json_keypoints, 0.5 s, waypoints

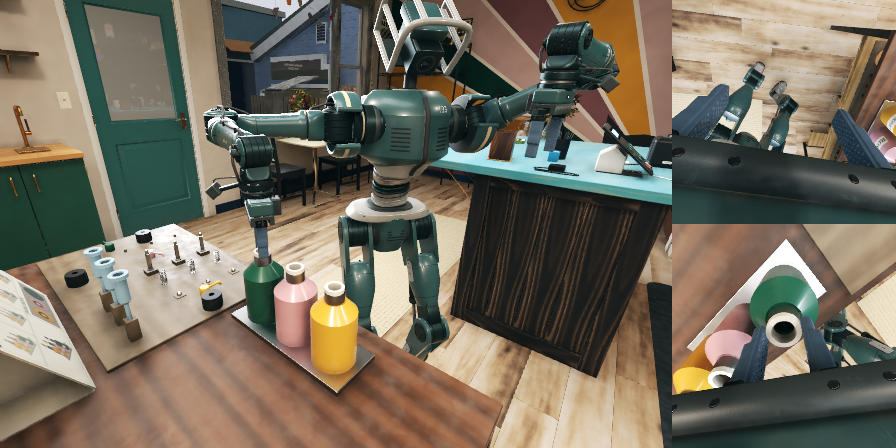R 327 -468 984, 0 0 -100, -100 -8 0, 35. L 401 142 1194, 0 0 -100, 47 -88 0, 110. Base. Camera 984 -482 1307, -89 25 -38, 26 97 2
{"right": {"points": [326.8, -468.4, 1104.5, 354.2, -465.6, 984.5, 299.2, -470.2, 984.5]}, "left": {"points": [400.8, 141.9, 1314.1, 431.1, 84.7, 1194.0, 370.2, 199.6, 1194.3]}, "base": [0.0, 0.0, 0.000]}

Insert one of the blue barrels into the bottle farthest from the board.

{"right": {"points": [326.7, -467.4, 1110.4, 360.7, -464.1, 990.4, 292.7, -469.8, 990.4]}}
